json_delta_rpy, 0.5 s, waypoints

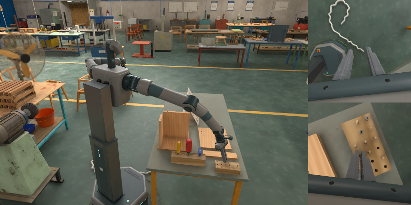R 351 -899 67, -1 -35 -94, -100 3 0, 6. L 562 415 355, 0 0 -100, 100 -1 0, 36. Base. Camera -1016 -1285 1220, 70 56 -44, 62 -78 -1

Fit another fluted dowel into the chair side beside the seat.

{"right": {"position": {"x": 30.3, "y": 61.1, "z": 59.8}, "rotation": {"roll": 0.3, "pitch": -0.1, "yaw": -7.4}, "grip": 0.00}, "left": {"position": {"x": -0.3, "y": 0.1, "z": 0.2}, "rotation": {"roll": -0.1, "pitch": 0.0, "yaw": 0.0}}}
